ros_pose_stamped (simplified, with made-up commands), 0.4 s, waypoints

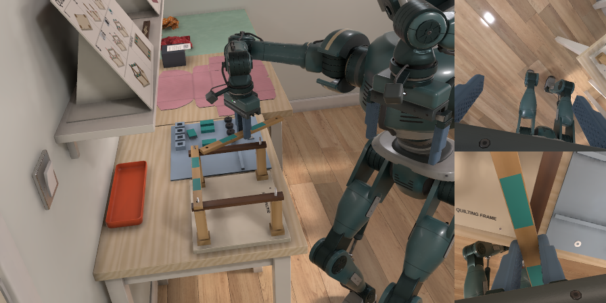R 371 -298 179, -1 0 -100, -13 -99 0, 21. L 450 214 398, 0 0 -100, 0 -100 0, 110. Base. Camera 1086 547 840, -51 -66 -55, -76 65 -8
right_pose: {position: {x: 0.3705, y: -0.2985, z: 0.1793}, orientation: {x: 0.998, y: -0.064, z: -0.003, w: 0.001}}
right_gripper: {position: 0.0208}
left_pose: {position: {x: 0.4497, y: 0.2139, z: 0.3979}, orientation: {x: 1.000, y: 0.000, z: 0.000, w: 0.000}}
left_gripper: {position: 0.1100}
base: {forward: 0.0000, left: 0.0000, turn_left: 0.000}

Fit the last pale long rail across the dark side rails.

right_pose: {position: {x: 0.3856, y: -0.2396, z: 0.1763}, orientation: {x: 0.980, y: 0.200, z: -0.001, w: -0.002}}
right_gripper: {position: 0.0000}
left_pose: {position: {x: 0.4496, y: 0.2138, z: 0.3981}, orientation: {x: 1.000, y: 0.000, z: 0.000, w: 0.001}}
base: {forward: 0.0001, left: -0.0001, turn_left: 0.000}
